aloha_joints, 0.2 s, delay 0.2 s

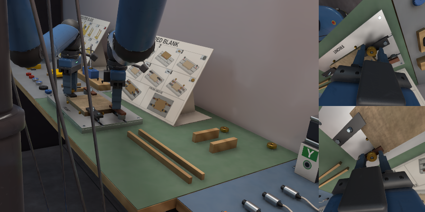R joints -44 35 56 0 -90 -87, 478 171 61, 0 0 -100, 75 66 0, 39. L joints 25 15 86 0 -101 87, 490 403 59, 0 0 -100, 93 37 0, 39. Torso joints 782. Base. Camera -399 -515 429, 82 48 -31, 53 -85 8
[0.429, 0.266, 1.505, -0.002, -1.769, 1.523, 0.41, -0.771, 0.606, 0.974, -0.001, -1.577, -1.517, 0.42, 0.782, 0.000, 0.000, 0.000]

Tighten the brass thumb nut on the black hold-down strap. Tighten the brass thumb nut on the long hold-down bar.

[0.426, 0.267, 1.509, -0.003, -1.773, 1.570, 0.00, -0.770, 0.607, 0.970, 0.001, -1.575, -1.562, 0.00, 0.782, 0.000, 0.000, 0.000]
